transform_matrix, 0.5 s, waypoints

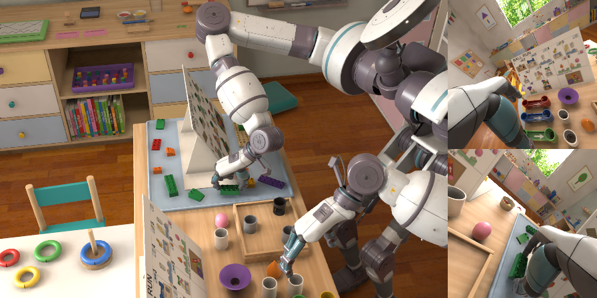R 573 -211 49, -10 -17 -98, 84 -55 1, 36, tips 21 20 153, 22 98 154, 9 54 82. L 661 298 273, 0 0 -100, -100 0 0, 119, tips 22 14 152, 30 -130 154, 6 -130 154. Camera 1243 889 1255, -39 -67 -63, -85 52 -2
right matrix: 0.539 0.836 -0.097 0.573 0.819 -0.548 -0.170 -0.211 -0.195 0.012 -0.981 0.049; gripper: 0.036; thumb: 0.021 0.020 0.153; index: 0.022 0.098 0.154; middle: 0.009 0.054 0.082
left matrix: -0.002 -1.000 0.003 0.661 -1.000 0.002 0.000 0.298 0.000 -0.003 -1.000 0.273; gripper: 0.119; thumb: 0.022 0.014 0.152; index: 0.030 -0.130 0.154; middle: 0.006 -0.130 0.154

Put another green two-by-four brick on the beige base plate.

right matrix: 0.768 0.624 -0.143 0.534 0.611 -0.781 -0.129 -0.191 -0.192 0.012 -0.981 0.141; gripper: 0.021; thumb: 0.023 0.038 0.150; index: 0.024 0.080 0.152; middle: 0.009 0.055 0.079
left matrix: -0.002 -1.000 0.004 0.661 -1.000 0.002 0.000 0.299 0.000 -0.004 -1.000 0.273
